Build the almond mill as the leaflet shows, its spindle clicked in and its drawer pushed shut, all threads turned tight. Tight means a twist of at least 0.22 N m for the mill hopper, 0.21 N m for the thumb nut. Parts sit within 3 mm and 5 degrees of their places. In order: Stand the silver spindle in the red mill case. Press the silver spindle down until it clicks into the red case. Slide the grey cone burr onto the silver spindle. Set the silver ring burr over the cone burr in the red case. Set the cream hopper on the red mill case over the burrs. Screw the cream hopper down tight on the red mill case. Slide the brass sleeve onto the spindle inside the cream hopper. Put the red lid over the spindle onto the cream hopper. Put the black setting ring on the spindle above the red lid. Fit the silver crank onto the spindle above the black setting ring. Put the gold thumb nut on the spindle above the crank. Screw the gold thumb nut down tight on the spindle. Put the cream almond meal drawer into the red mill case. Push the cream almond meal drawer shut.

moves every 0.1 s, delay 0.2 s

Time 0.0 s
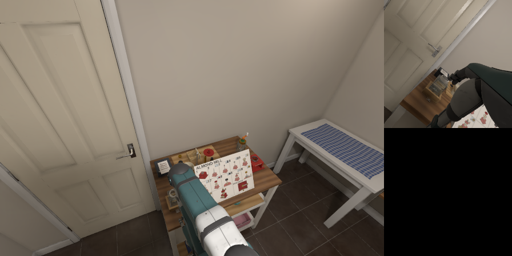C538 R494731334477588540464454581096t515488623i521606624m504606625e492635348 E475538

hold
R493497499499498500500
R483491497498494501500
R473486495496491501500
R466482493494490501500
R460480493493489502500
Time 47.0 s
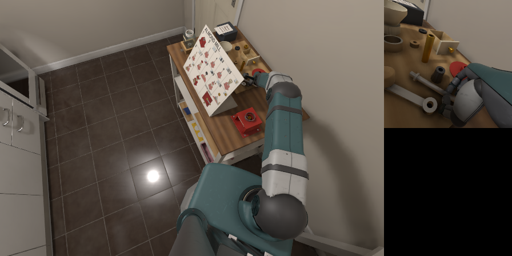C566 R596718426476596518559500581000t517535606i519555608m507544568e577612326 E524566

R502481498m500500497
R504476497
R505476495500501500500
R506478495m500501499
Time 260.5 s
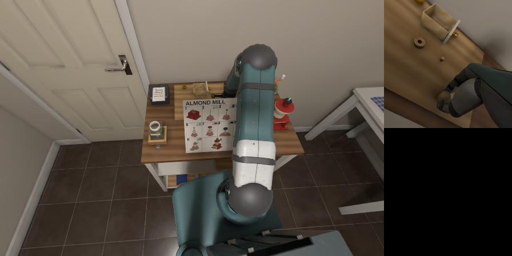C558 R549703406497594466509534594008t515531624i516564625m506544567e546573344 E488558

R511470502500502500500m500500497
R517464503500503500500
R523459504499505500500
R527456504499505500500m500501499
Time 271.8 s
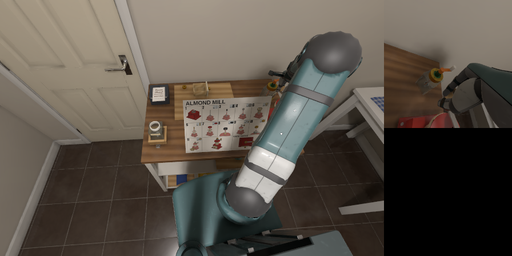C558 R619659408500600500552500585002t515535624i516559625m506544575e571554321 E488558

R515500503500502500500
R515500502501502500500
R515500500501502499500
R515500498500502500500
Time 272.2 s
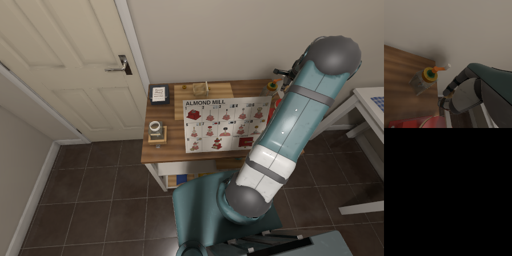C558 R624659409500600500554501584001t515535624i516559625m506544575e573556322 E488558

R515500498500502500500
R514500497500502500500
R514500496500502500500
R515500494500503500500
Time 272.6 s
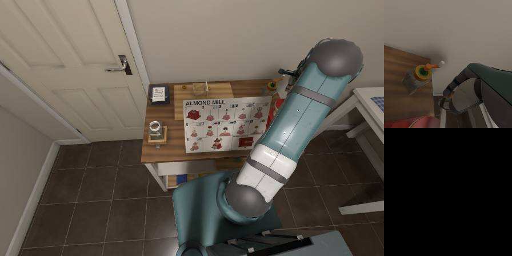C558 R631659408500600500557500582001t515535624i516559625m506544575e576558322 E488558

R514500493
R511500494500502500500
R509499495
R505499497500501500500
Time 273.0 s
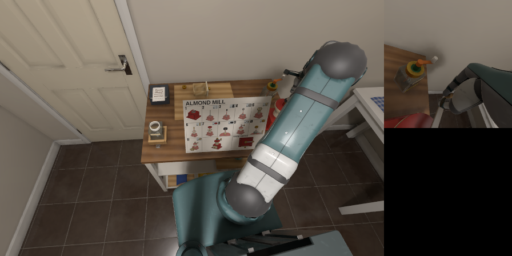C558 R637659406500600500560500580001t515535624i516559625m506544575e578559322 E488558

hold
hold
R496497504500499500500
R493493507500498500500
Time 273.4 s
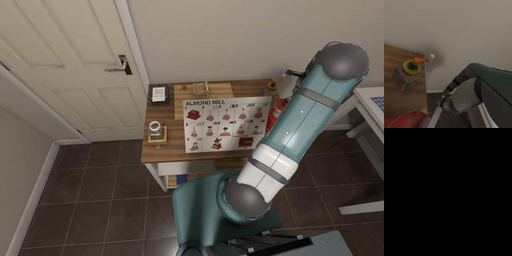C558 R638659405500600500561500579001t515535624i516559625m506544575e579559321 E488558

R495485505
R498478502
R500474500
R500476500
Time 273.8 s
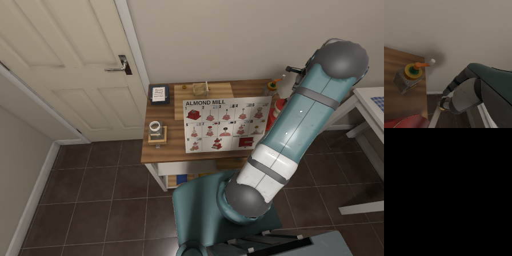C558 R637653407500600500560500580001t515535624i516559625m506544575e577557320 E488558

R500485500
hold
hold
hold
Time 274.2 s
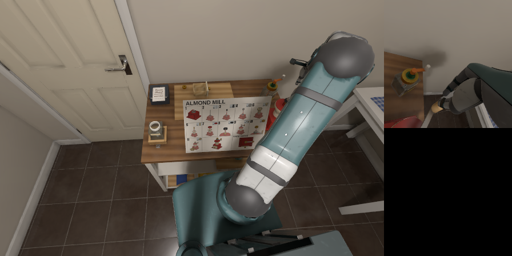C558 R637646407500600500560500580001t515535624i516559625m506544575e576554318 E488558

R488499504501498500500t500488500i499512500
R474498509501496500500t500484500i499516500
R464497513501495501500
R458497515501495501500i500507500
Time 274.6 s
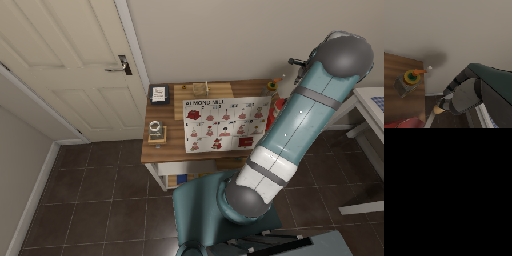C558 R633646408500600500558500581009t515530625i515564626m506544575e574554318 E488558

R454497517501494501500
R450497518501493502500
R448497518501494502500
R448496519501494502500
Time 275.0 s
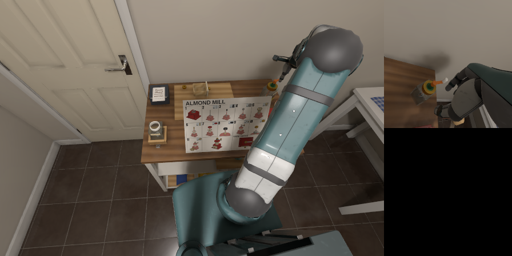C558 R615645415498600502551499586025t515519624i515575626m506544575e568551319 E488558

R449496519501494502500
R449497519501494502500
R448497519501494503500
R448497518501494503500
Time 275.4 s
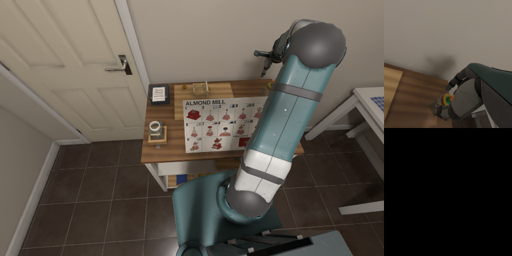C558 R590643424495600503541499591025t515519624i515575626m506544575e558549322 E488558

R449501518501495503500
R449507518502495503500
R450513518502495503500
R452519517501495503500
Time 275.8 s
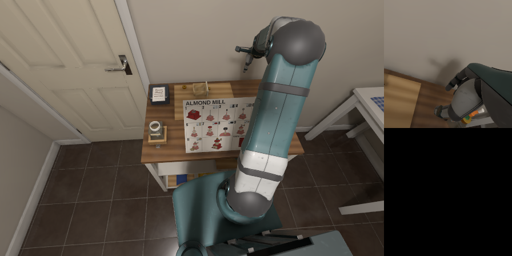C558 R571643431491600504535499594025t515519624i515575626m506544575e553550324 E488558

R455525517501496503500
R457529516501497503500
R458531514501497503500
R459531514501497503500
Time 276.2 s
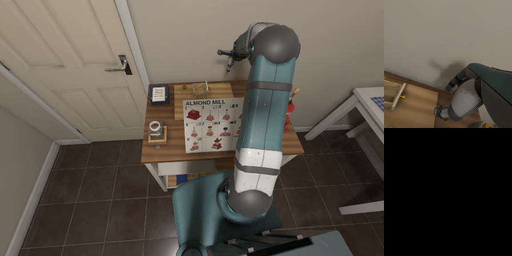C558 R551652439487599505528499596025t515519624i515575626m506544575e546555331 E488558

R460532514501497503500
R460532515501497503500
R459532515501497503500
R459532514501497503500
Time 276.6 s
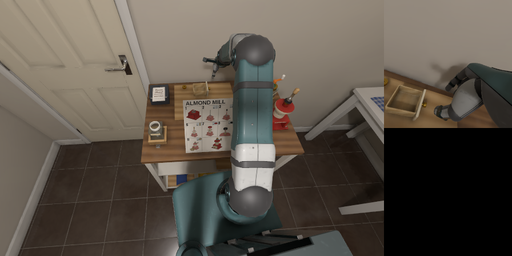C558 R531668446482598505523500597025t515519624i515575626m506544575e538568341 E488558

R460532514501497502500
R460532514501497502500
R460531514501497502500
R461530513501497502500
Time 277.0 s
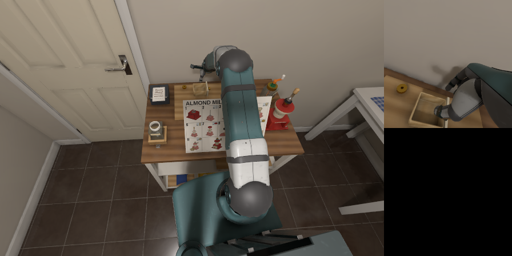C558 R513682452478597504518500598025t515519624i515575626m506544575e531582348 E488558

R465528512501497502500
R469525511500498502500
R473521510500498501500
R478517508501498501500
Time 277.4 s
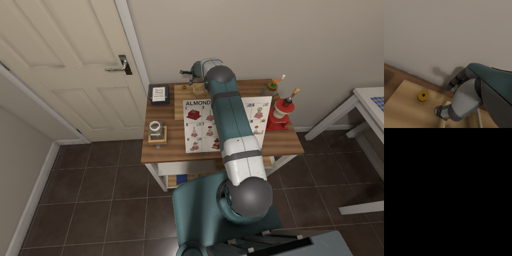C558 R500694457476597503514500599025t515519624i515575626m506544575e526595352 E488558

R487510505
hold
R500500500
hold
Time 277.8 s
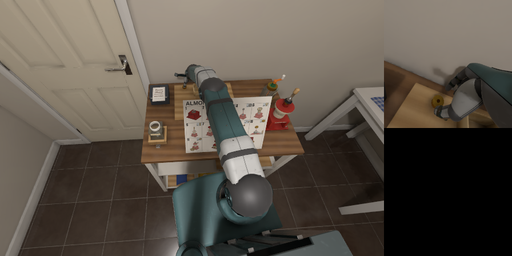C558 R492700460474597503512500599025t515519624i515575626m506544575e522609353 E488558

R499501500
R498508501
R498516501
R498517501
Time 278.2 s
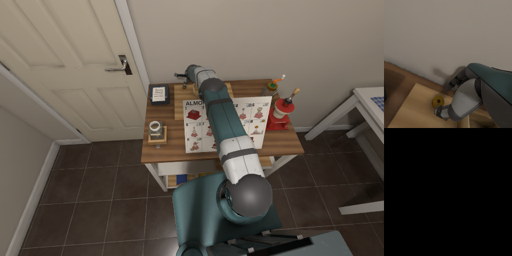C558 R491701460474597503512500599025t515519624i515575626m506544575e521611353 E488558

R499514500500500500500
R500508499
R500502500
hold
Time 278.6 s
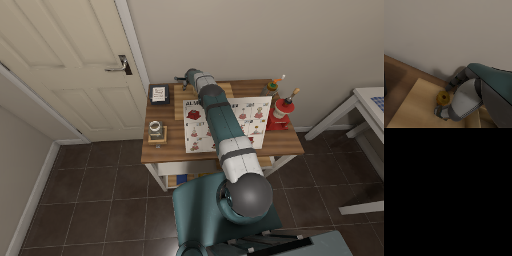C558 R491707460474597503512500599025t515519624i515575626m506544575e521617353 E488558

hold
Rt500506500i500494500
hold
Rt500506500i500494500
Rt500505500i500494500
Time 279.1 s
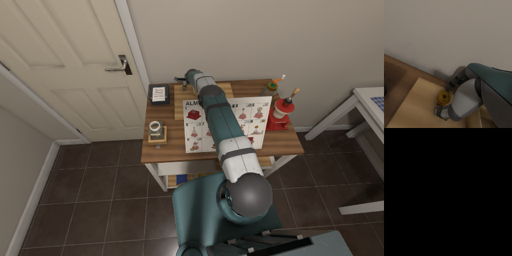C558 R491707460474597503512500599022t515521625i515572626m506544575e521617353 E488558

Rt500504500i500494500
Rt500500499i500498500
Rt500504499i501495499m500500499
Rt500507498i501493498m500500497
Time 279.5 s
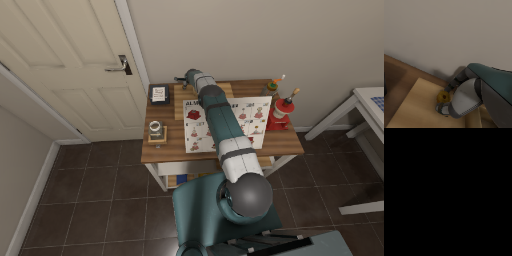C558 R491707460474597503512500599015t515526625i515567626m507544575e521617353 E488558

Ri501494498
R500499500t501508498i501493498m500500497
R501494500t501508499m500500497
R503486499m500500497
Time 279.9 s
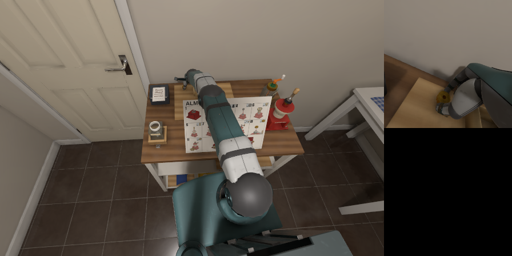C558 R491707460474597503512500599014t515526624i515566625m507544572e521617353 E488558

R507478496m500500497
R512471493500501500500
R518466491500502500500m500500497
R524462488500503500500
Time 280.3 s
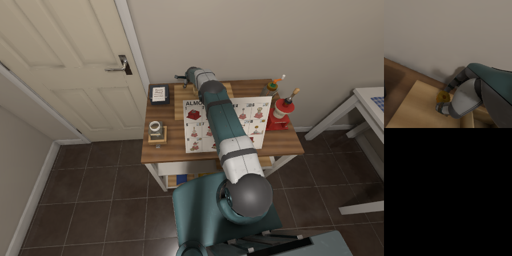C558 R492702459474597503512500599014t515526625i516566625m507544569e522609353 E488558

R528460486499504500500
R530460485499504500500m500500498
R531460484499504500500
R531459484499504500500
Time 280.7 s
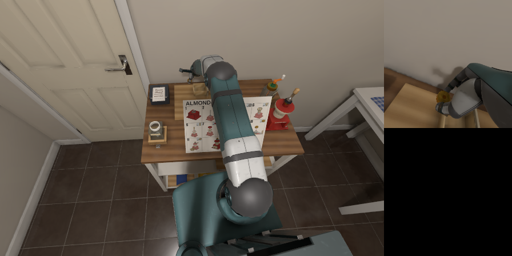C558 R502686455474596505517500599014t515526625i516566625m507544566e526588350 E488558

R531459484499504500500
R531460485499505500500
R532461484500505500500
R534462483500505500500
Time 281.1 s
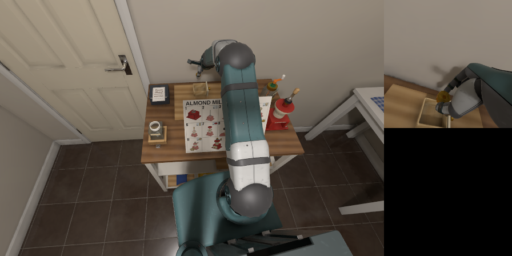C558 R515668448475597506524500597014t515526625i516566625m507544565e532570342 E488558

R537467482499505500500
R540473480499506500500
R544481478499507500500
R546488477499508500500
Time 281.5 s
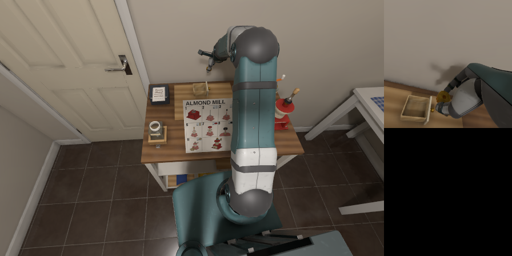C558 R530652440475596509531500595014t515526625i516566625m507544565e538556332 E488558

R547494477500508500500
R548498476500509500500
R549500476499509500500
R549500476499509500500
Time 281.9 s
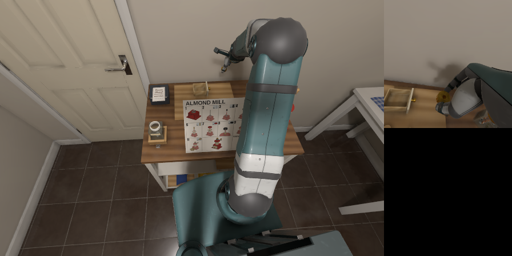C558 R552646429477596512544500590014t515526625i516566625m507544565e546547322 E488558

R549500476500509500500
R549500475500509500500
R549500475500510500500
R548500475500510500500
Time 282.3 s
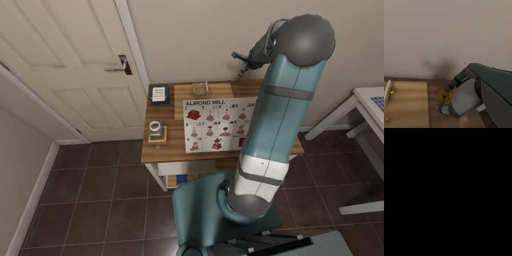C558 R570646420478596514555500584014t515526625i516566625m507544565e551544317 E488558

R548500475499510500500
R549500475499510499500
R549500475500510499500
R549500475500510500500
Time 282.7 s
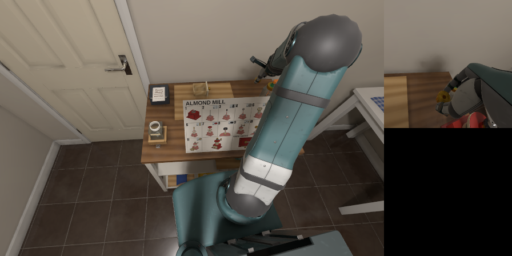C558 R593646408480596518568500573014t515526625i516566625m507544565e559542311 E488558

R547500476500510500500
R544501477500509500500
R539502479500508499500
R534504482500507499500
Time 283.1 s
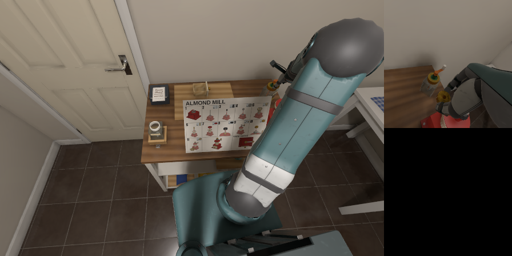C558 R610646399483596520578500563014t515526625i516566625m507544565e563542308 E488558

R528509485499505500500
R520514489499504500500
R511512494
R505505497
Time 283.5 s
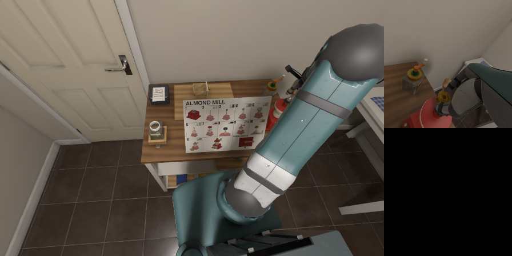C558 R626649391486597521584500554014t515526625i516566625m507544565e569544308 E488558

hold
hold
R500500500
R500501500
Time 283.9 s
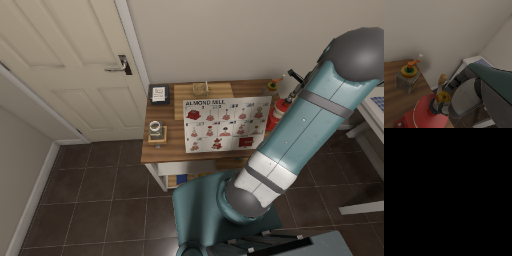C558 R628652390486597522585500553014t515526625i516566625m507544565e570544308 E488558

R499501499501501500500
R499503499
R499505499
R500507500
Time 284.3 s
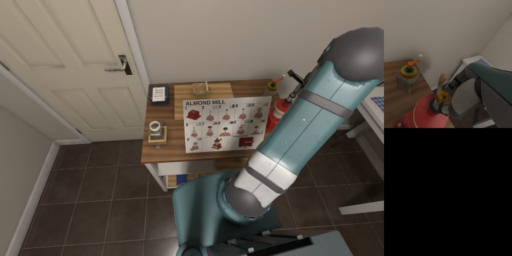C558 R628652390486596523585500553014t515526625i516566625m507544565e571545308 E488558

R500507500
R500506500
R499505500
R500504500
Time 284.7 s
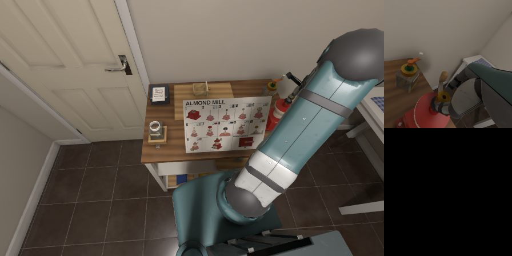C558 R628655390486596523585500552014t516526625i516566625m507544565e572546309 E488558

hold
hold
hold
hold
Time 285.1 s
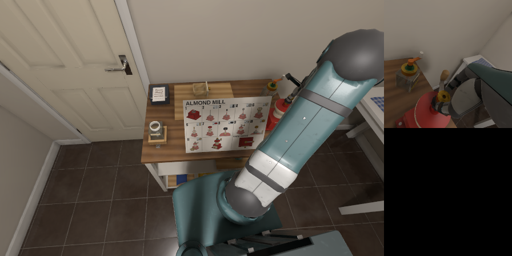C558 R628656390486596523585500553014t516526625i516566625m507544565e572546310 E488558

R500500500
hold
hold
hold
R500500500
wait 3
Rt499506498i500495499
R500501500t500503499i500498499
R500502500t500499500i500501500
Rt500497500i500502500
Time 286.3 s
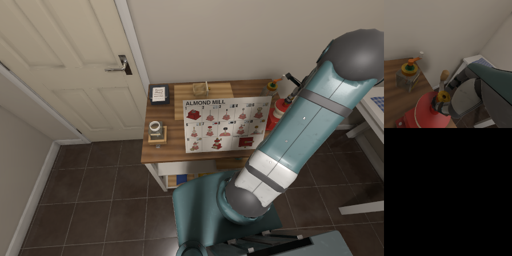C558 R628656390486596523585500553014t516526624i515567625m507544565e572546310 E488558

Rt500495500i500504500
Rt500493500i500507500m500499503
Rt500495500m500500506
Ri500503500m500500506
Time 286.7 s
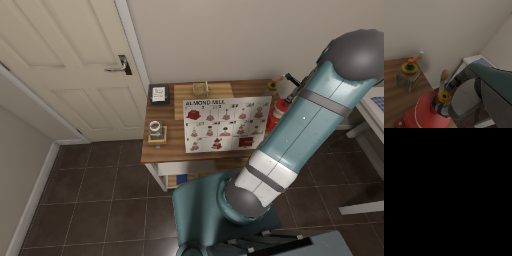C558 R627656390486596523585500553019t516523624i515570625m507544565e572546310 E488558

Rt499500500m500500506
hold
R500499500m499500503
R500496499
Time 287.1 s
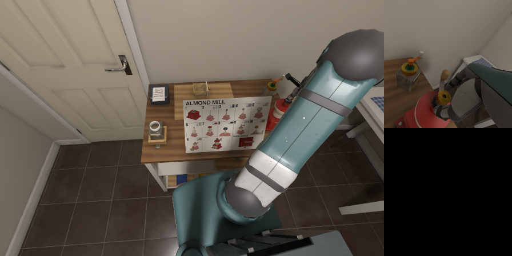C558 R628656390486596523585500553025t515519624i515574625m507543573e572546310 E488558

R500492499
R500486500
R500481500
R500485500
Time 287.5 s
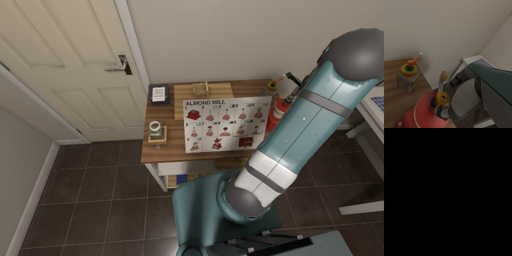C558 R628654389486596523585500552024t515519624i515574625m506544574e571545309 E488558

hold
hold
R499501496498498498500t500502500i500498500
R498502491497495497500t500512500i500488500
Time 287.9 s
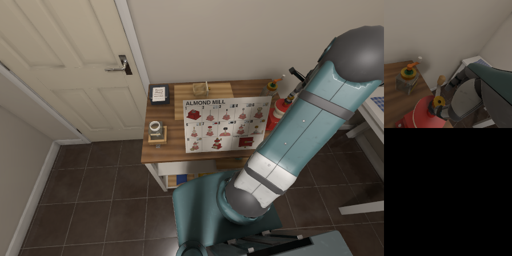C558 R628649390486596523585500552024t515519624i515574625m506544574e569543307 E488558

R498502490496494496500
R499502491495492496500t500512500i500488500
R499503491494492496500t500503499i500496499
R499503491494492496500t501514496i502486496m500500498
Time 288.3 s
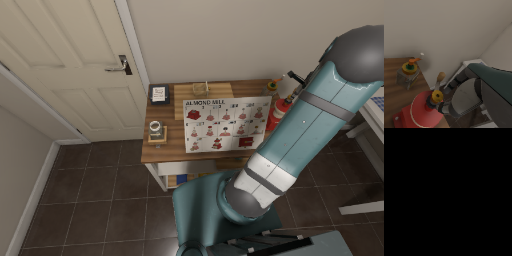C558 R627650386490598517581498559010t515529624i515564626m506544574e569543306 E488558

R499503492495492495500t500502499i500496499m501500500
R499504493495492495500t501514495i502486495m500500498
R499506496495492496500t499497502i499504502m500500501
R499509498495492497500t501505499i501496499m499500500
